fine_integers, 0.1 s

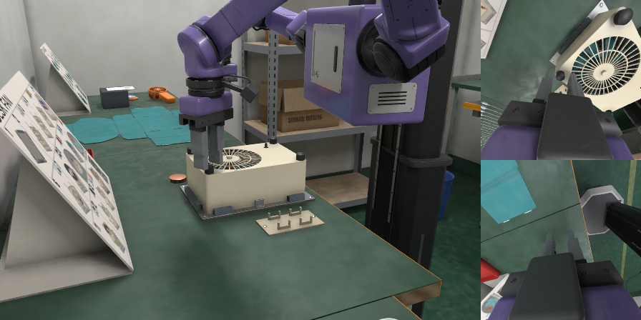R 356 -240 918, 0 0 -100, -100 -2 0, 26. L 441 229 913, 0 0 -100, -73 -68 0, 32. Base. Camera 508 963 1163, -16 -93 -32, -98 17 -1
35635,-23975,91801,22478,-21932,1,2644,44087,22858,91343,28807,-12510,32,3156,0,0,0

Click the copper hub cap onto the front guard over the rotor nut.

35587,-23990,91797,22480,-21934,10,2643,44947,19900,93332,29020,-12005,31,4056,-14,-1,4
